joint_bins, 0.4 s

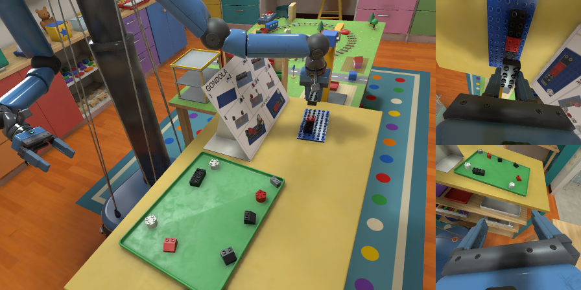R joints -1 -15 108 55 -72 81, 417 -38 159, 33 78 -53, 92 -15 35, 94. L joints 85 34 53 -15 -83 77, 74 779 103, -24 9 -97, -33 -94 0, 31. Torso joints 754. Base. Camera 1035 551 709, -76 -12 -64, -6 99 -12

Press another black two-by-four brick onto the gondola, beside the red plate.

128 128 128 128 128 128 255 132 133 112 127 139 131 1 128 128 128 128
